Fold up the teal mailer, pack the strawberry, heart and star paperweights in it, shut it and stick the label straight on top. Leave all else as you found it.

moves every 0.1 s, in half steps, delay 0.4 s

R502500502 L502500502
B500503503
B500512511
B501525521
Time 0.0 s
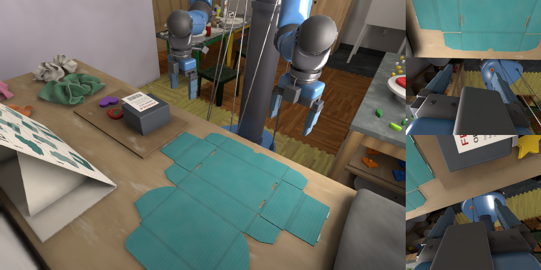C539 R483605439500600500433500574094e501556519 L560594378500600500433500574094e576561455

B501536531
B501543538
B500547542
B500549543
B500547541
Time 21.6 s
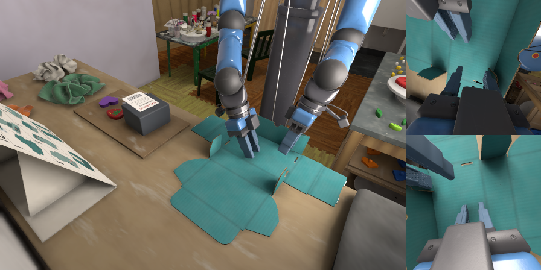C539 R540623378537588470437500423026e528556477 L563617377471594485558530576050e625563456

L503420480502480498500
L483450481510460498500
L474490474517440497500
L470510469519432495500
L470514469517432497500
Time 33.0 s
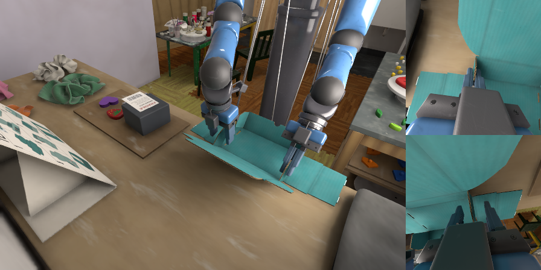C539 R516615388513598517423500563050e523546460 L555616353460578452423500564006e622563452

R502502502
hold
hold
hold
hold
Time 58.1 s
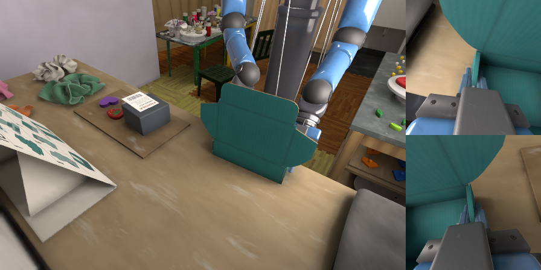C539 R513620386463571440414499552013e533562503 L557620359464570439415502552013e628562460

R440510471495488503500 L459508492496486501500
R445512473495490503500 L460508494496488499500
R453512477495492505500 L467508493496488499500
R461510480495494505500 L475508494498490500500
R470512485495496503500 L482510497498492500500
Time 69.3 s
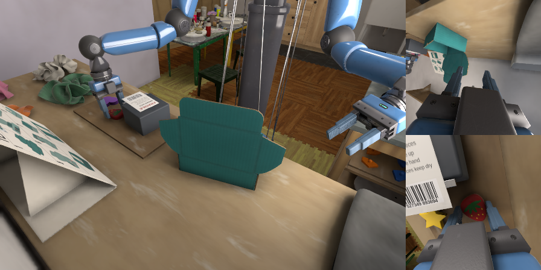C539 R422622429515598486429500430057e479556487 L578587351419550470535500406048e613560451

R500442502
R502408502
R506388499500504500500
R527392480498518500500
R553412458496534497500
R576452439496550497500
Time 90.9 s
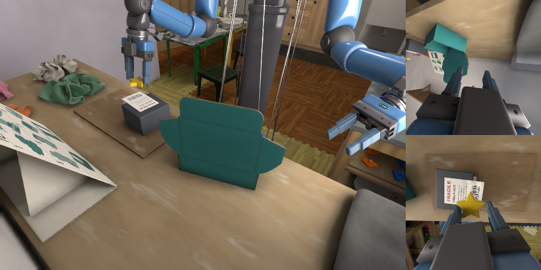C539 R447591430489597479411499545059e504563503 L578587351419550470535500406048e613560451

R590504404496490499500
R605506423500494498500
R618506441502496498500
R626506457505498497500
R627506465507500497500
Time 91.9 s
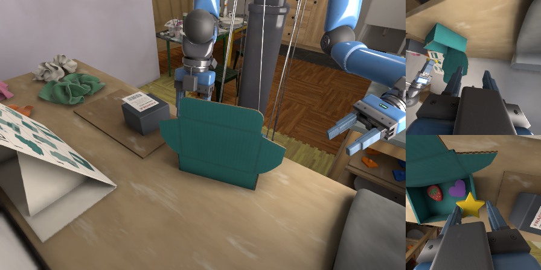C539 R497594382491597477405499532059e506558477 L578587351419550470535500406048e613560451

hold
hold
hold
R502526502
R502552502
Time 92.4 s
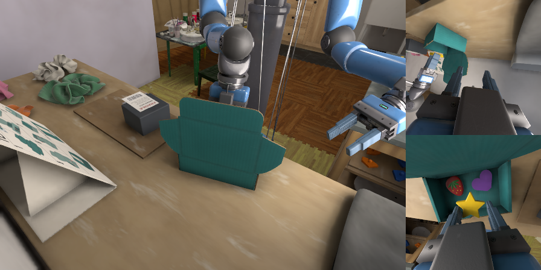C539 R516602377493598480405499532059e511555471 L578588351419550470535500406048e613560451

R499566504
R499566504
R499560504
R498550500
R497534493
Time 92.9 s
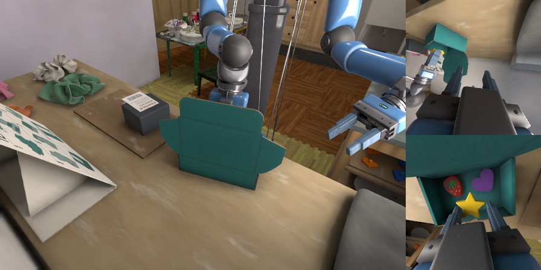C539 R516609377493598480405500532059e511556472 L578587351419550470535500406048e613560451

R498518490
R497506493
hold
R501500504
hold
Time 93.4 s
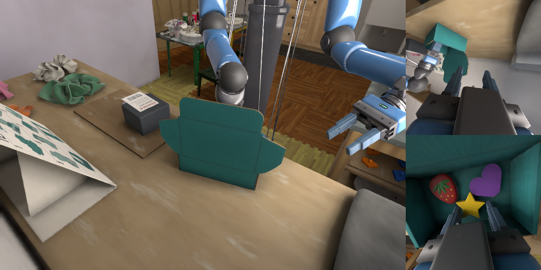C539 R515622376493598480405500532059e511555470 L578587351419550470535500406048e613560451

hold
hold
R500500502500500500510 L502500502500500500486
R500500502500500500509
hold
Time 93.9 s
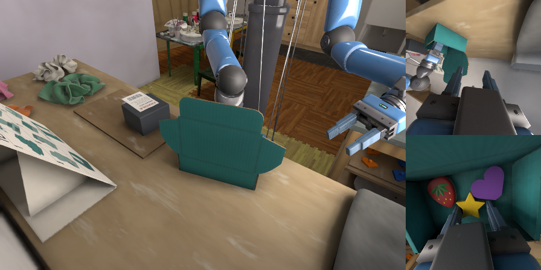C539 R515623375493598480405500532059e511554469 L578587351419550470535500406048e613560451

hold
hold
hold
hold
hold
R501486504 L488500500500506500500
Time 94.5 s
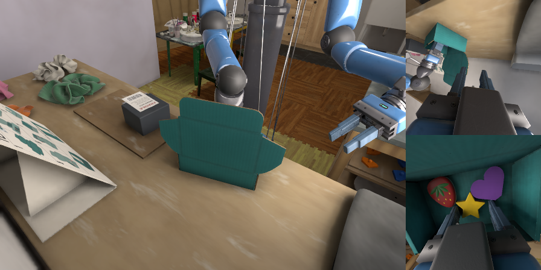C539 R515623375493598480405500532069e511554469 L578587351419550470535500406034e613560451

R502464502 L467500493500516500500
R500434502 L449500488500526500500
R500402502 L438500484500532500500
R477396503492496501500 L432498483500534500500
R437412502478486501500 L432498483500536500500
R402440505465478501500 L432498483500536500500
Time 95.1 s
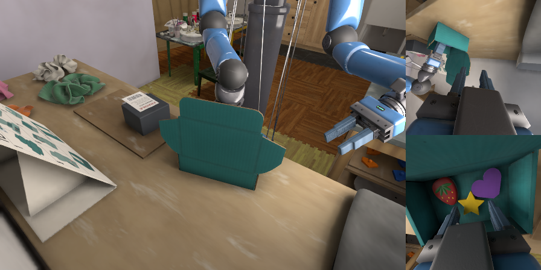C539 R515615375493598480405500532068e511555470 L572587349416550479524500403034e612558444

R382466506457474502500 L431496487500534500500
R373482507453470503500 L432496496500530500500
R372484507451470503500 L432496508500526500500
R378482502449470502500 L432496518500520500500
R392480493445468504500 L431496526500516500500
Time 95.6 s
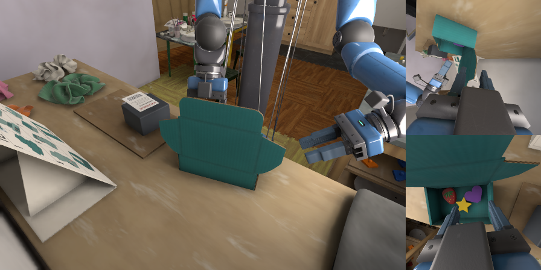C539 R500595375497592461402505519068e507558477 L554587344414550506493500400034e609550426

R412480491449470504500 L437496527500512500500
R439482489459478504500 L445496526500510500500
R467488491473486502500 L462496521500508500500
R490496498 L484496514
R500498502 L499496508
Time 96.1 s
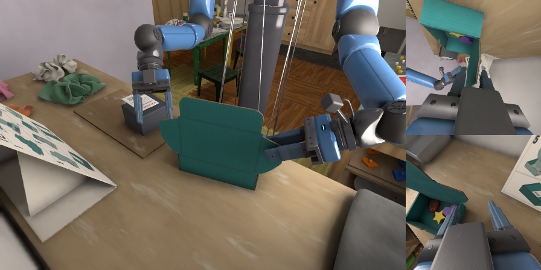C539 R465589374515560422401504483068e498561492 L533587347417550525471501404034e598539413

R504498503
hold
hold
R501502496500500500480 L501494506500502500466
R500502490500502500500
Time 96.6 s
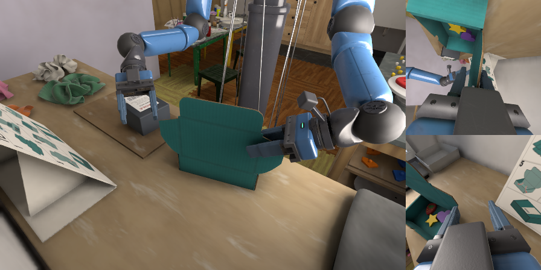C539 R461587372520551416403501477068e496561491 L528587349418550529468501405034e595538412

R499500482
R500500476 L503494507
R504500474
R509500479 L501492506498500502500
R512500488
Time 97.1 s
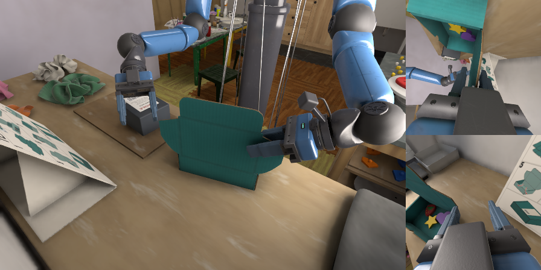C539 R461587369519551416402501478068e495560489 L528587348419550530467502406017e595537410

R511500494
R514502498
R516502498
R517500505 L501492506
R519500511
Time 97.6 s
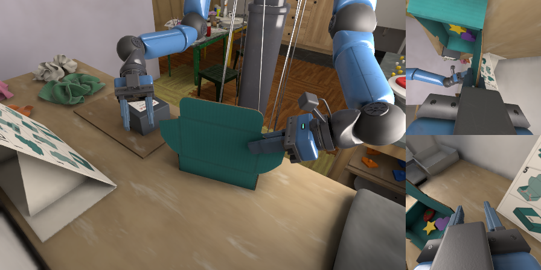C539 R463587364519551416402500478048e494559485 L528587348419550530467502406006e595537410

R521500521
R522502530
R530502531
R538502528
R545502523
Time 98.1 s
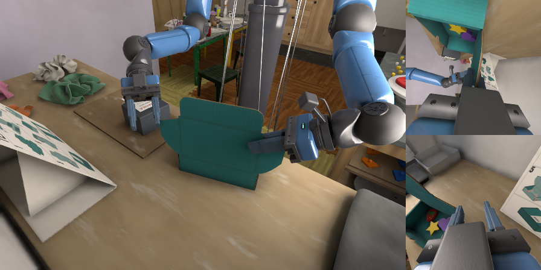C539 R466587365519551416402500478048e495560487 L528587349418550530467501406006e595537410

R548502516500494500500
R542502502500476500500
R536502491500454498500
R531502481500440498500
R532502477500432500500
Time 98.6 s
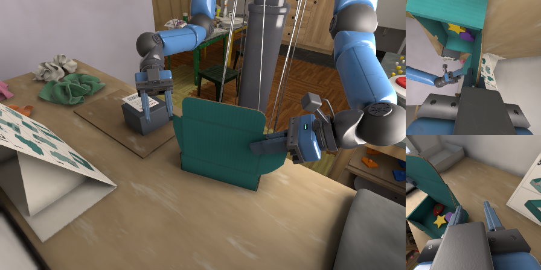C539 R475587372519551416402500478048e501562496 L529587348418550529467501406006e595537410

R532502477500430500500
R532500479500430498500
R531498481498440498500
R531496484498452500500
R530496490500458500500
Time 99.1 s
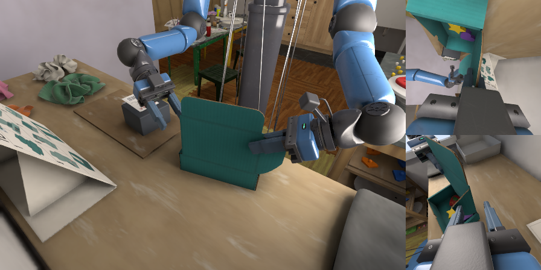C539 R484587368557551436425501434048e493558482 L528587348418550530467502406006e595537410

R521496497500474500500
hold
hold
hold
hold
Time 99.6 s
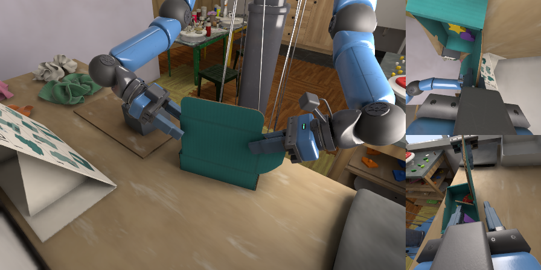C539 R492587363582549471466501406048e480542455 L528587348418550530467502406006e595537410

hold
R502498502
hold
hold
hold
R503498505500500500460
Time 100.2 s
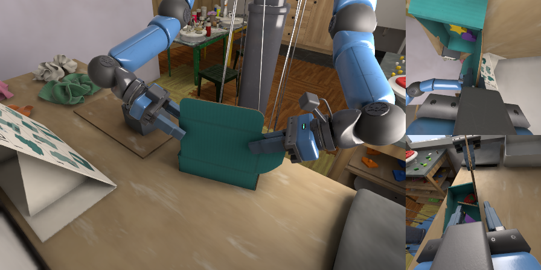C539 R492587363582550472467501406048e480540453 L528587348418550530467502406006e595537410

R503498505500500500460
R503496505500500500460
R503496507500502500460
R503498507500502500490
R503498507500500500491
R505498505500500500495
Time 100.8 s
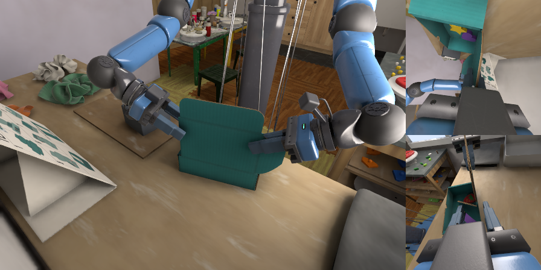C539 R492587363582550472468501405037e480540453 L528587348418550530467502406006e595537410

hold
R505498507500500500487
R503498507
hold
hold
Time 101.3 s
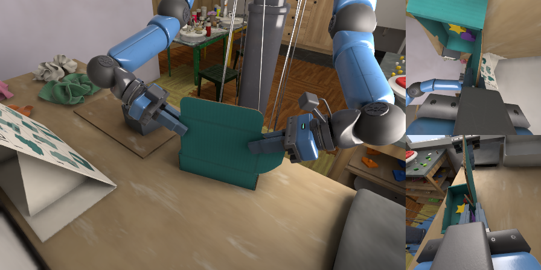C539 R492587363582550472467501406020e480540453 L528587348418550530467501406006e595537410

hold
R503498505
hold
R504498501
R502498500
R502498500
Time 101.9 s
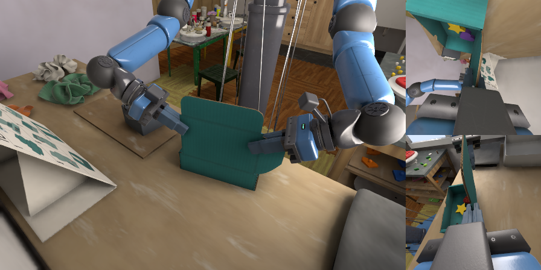C539 R492587363582550472468501405004e480540453 L528587348419550530466501406006e595537410

hold
hold
hold
L501492508498500500540
L501492508498500500540
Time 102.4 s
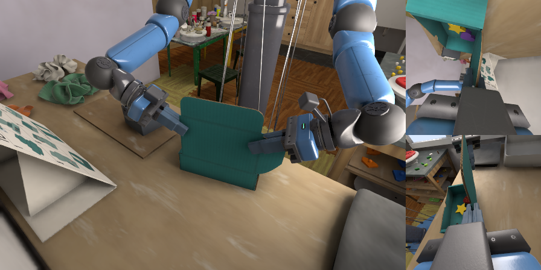C539 R491587362583550473468502405004e479538451 L528587348418550529467501406006e595537410

L501494508500500502540
L500494510500500502540
L502494510500500502540
L503494507498500500530
L501492504498500500500
hold
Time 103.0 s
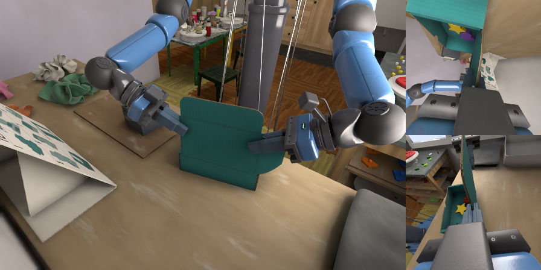C539 R491587362582550473468501405004e479538451 L528587348418550530467501406010e595537410

hold
hold
L512494504500496500500
L533496497500486500500
L556498488498478500500
L575498483498470500500
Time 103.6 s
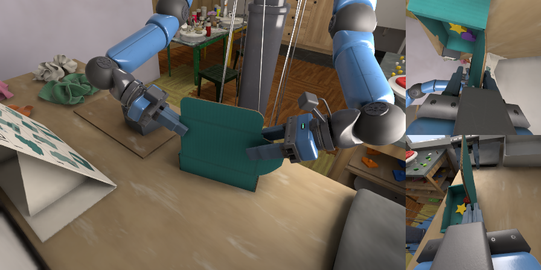C539 R491587361582550473468501405004e479538451 L528587348419550530466501406047e594537410

L584500479500466502500
L587502477500466502500
L571502474500458500500
L539502470500444498500
L515502468500434498500
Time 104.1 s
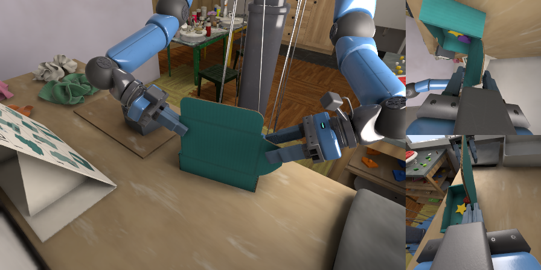C539 R491587361582550472467501405004e479538451 L539587345415551516482501402047e601544417

L501500468500432500500
L492500474498438500500
L484500487498452500500
L481500503498470500500
L486500514
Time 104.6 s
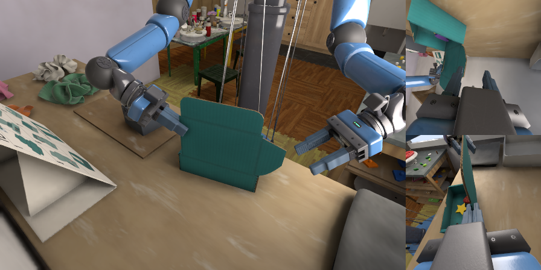C539 R491587361582550472467501405004e479538451 L554587336417551476528501404047e607554434

L492500523
L499500532500500502500
L498500540
L493502545
L484502548
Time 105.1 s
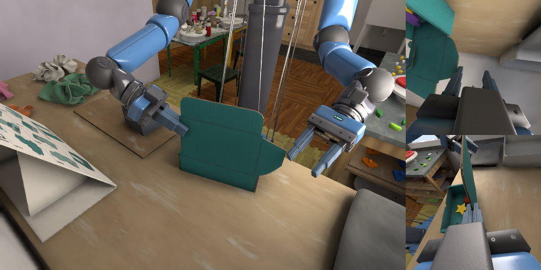C539 R491587361582550472467501405004e479538451 L551587334432551447561500421047e605559447

L479500545
R507498505 L472502536500512500500
L466502523502534500500
L464502513502554500500
L463502504500566500500
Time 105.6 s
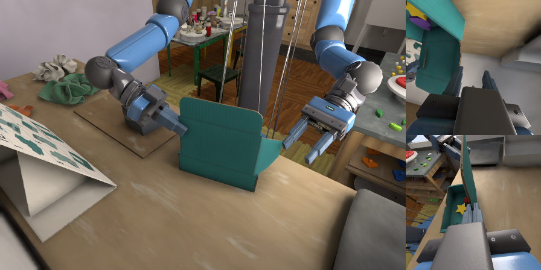C539 R491587361582550472467501406004e479539451 L550587345432551447562500421047e606562459

L461502502500570502500
L461500502500568502500
L463498504500562500500
L469496507500552500500
L474496510500540500500
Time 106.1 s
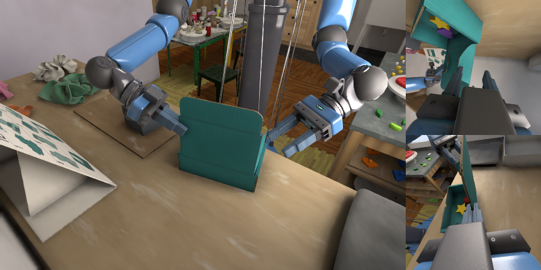C539 R491587362582550472467501406004e479538451 L541587349418551475530501405047e604559446

L476496510500534500500
L482496509500524500500
L493494509500510500500
L501496508
hold
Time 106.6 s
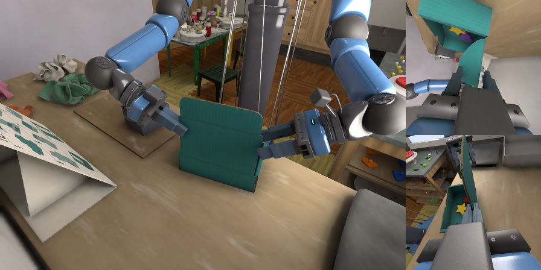C539 R491587361582550472467502406004e479538451 L532587349416550521476501403048e598544418

hold
hold
L501498506500500500460
L501496506500500500460
L501496508500498500460
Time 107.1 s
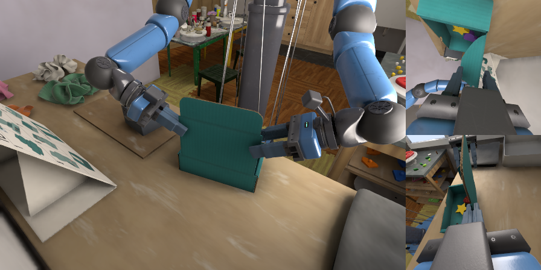C539 R491587361582550472467501406004e479538451 L530587349419550531465501406048e595538411

L501496508
hold
L501494506498500502468
hold
hold
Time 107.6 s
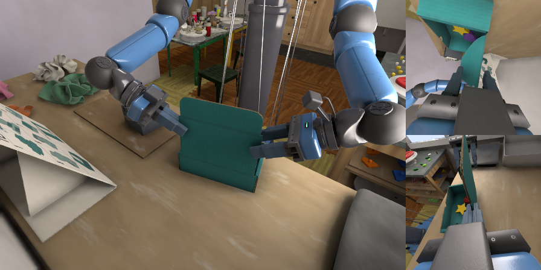C539 R491587361582550472467501406004e479538451 L530587349419550531465501406047e595538411

hold
hold
hold
hold
L501496508
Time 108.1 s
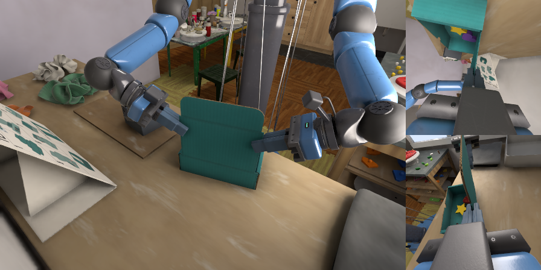C539 R491587362583550474469502405004e479538450 L530587349419550530465500406004e596538411

L499494506
L499494504
L499494504
L499492504
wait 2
L500494510
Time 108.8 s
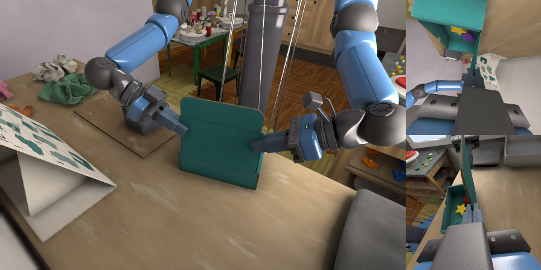C539 R491587361583550473469502405004e479538451 L530587348419550531464500407004e595536410

hold
R505498507498502502500 L502496512498498502500
R508500511489504506500 L503500517491496505500
R511502518476504510500 L507504523478496509500
R514506526464504513500 L509506532466496513500
R515510535453504515500 L510508538455496515500
